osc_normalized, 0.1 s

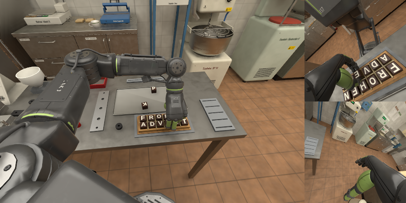R 391 -413 348, 0 0 -100, 100 0 0, 96, tips 15 -12 123, 21 106 124, 4 106 125, -13 107 122, -28 104 102. L 395 108 44, 10 6 -99, 85 51 12, 24, tips 15 -27 124, 24 -66 125, 7 -65 125, -10 -43 57, -22 -41 52. Base. Head 27 47. Camera 94 34 487, 61 31 -73, 45 -89 0

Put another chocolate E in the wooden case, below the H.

[0.000, 0.000, 0.000, 0.000, 0.000, 0.000, -1.00, 0.000, 0.000, 0.000, 0.000, 0.000, 0.000, 0.000, 0.000, 0.000, 0.000, 0.000, 0.000, 0.000, 0.000, 0.000, 0.000, 0.000, 0.000, 0.000, 0.000, 0.000, 0.50, -0.003, 0.019, 0.003, 0.000, -0.013, 0.003, 0.000, -0.013, 0.003, 0.000, 0.000, 0.000, 0.000, 0.000, 0.000, 0.000, 0.000, 0.000, 0.000, 0.000]
